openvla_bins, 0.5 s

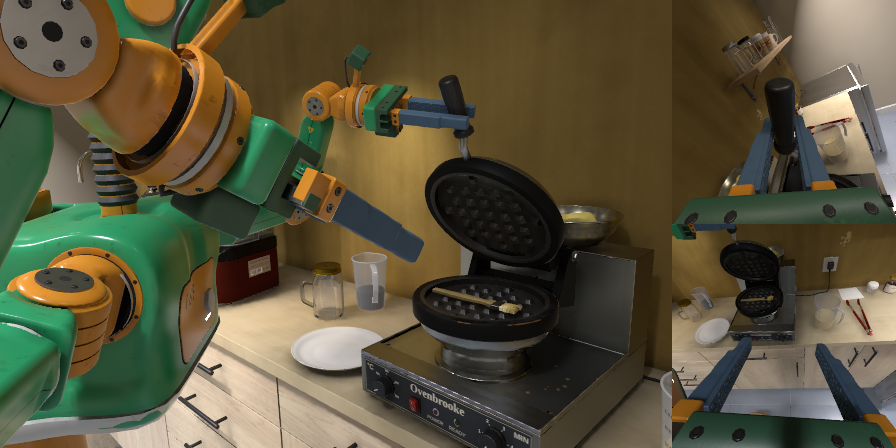R 16 0 363, 59 32 74, 68 30 -67, 80. L 180 -152 708, 88 20 -43, -46 61 -65, 24. Camera 495, -5 -98 -21

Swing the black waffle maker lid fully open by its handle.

127 128 128 128 128 128 255 170 85 158 63 97 119 0
